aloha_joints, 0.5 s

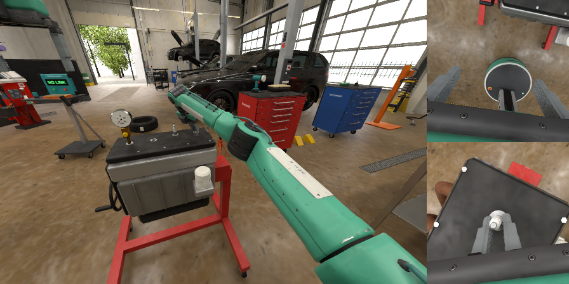R joints 98 2 -75 31 55 -100 76, 847 -161 39, 26 -35 -90, -80 -60 1, 16. L joints 148 16 -136 50 145 -111 21, 614 237 336, 0 0 -100, 0 -100 0, 110. Torso joints 447. Camera 142 -28 336, 84 -28 -47, -32 -95 0
[2.585, 0.281, -2.368, 0.873, 2.526, -1.937, 0.369, 1.00, 1.712, 0.038, -1.309, 0.545, 0.963, -1.745, 1.329, 0.14, 0.447]

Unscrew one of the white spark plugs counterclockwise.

[2.587, 0.282, -2.368, 0.876, 2.526, -1.937, 0.370, 1.00, 1.675, 0.227, -1.278, 0.873, 1.053, -1.642, 0.985, 0.00, 0.447]
